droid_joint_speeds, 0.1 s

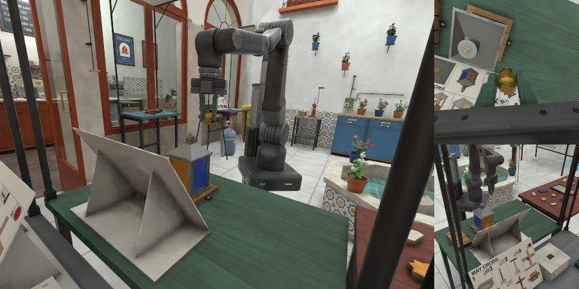R joints 43 18 80 0 83 -27, 331 -344 1107, 1 1 -100, 29 96 1, 29. Torso joints 422. Camera 997 -379 1192, -96 10 -26, 9 99 4

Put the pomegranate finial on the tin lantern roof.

[0.46, 0.16, -0.06, -0.01, -0.11, -1.27, 1.00, 0.000]
